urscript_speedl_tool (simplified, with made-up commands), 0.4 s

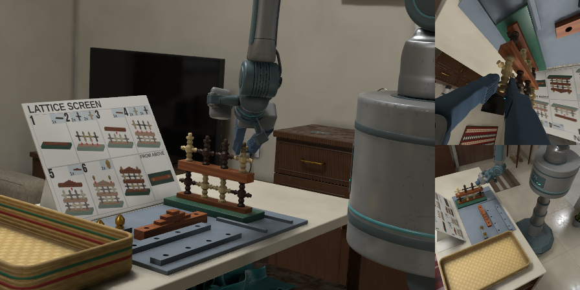R 69 285 1687, -10 71 70, -99 0 -13, 17. Base. Camera 1329, 1 17 99, 100 -5 0

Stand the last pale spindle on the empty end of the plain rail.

speedl(in_tool([0.001, 0.000, 0.000, 0.00, -0.01, 0.00]), a=5)
rq_move(173)
set_base([0.000, 0.000, 0.000])
